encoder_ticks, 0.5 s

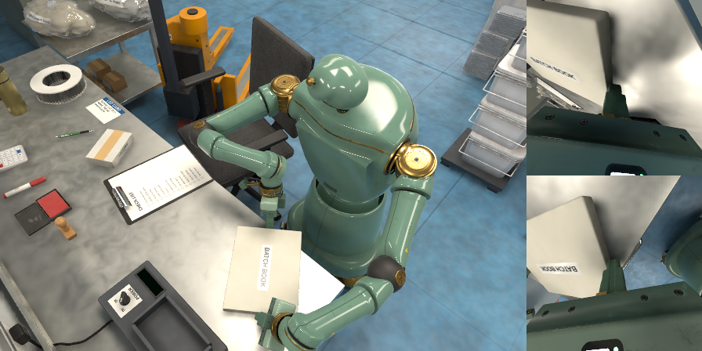R joints 101 24 -80 125 -148 108 116, 487 -6 19, 26 24 -94, -75 -56 -35, 0. L joints 88 23 -37 55 123 -118 2, 709 169 19, -2 -63 -78, 86 39 -34, 0. Torso joints 96. Camera 945 411 987, -46 -45 -76, -69 72 0
3199,2316,1139,3467,365,3278,3372,0,3049,2311,1627,2679,3449,704,2076,0,96

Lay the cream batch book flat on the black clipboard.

3224,2310,1160,3463,381,3292,3367,0,3071,2313,1618,2688,3488,680,2112,0,96
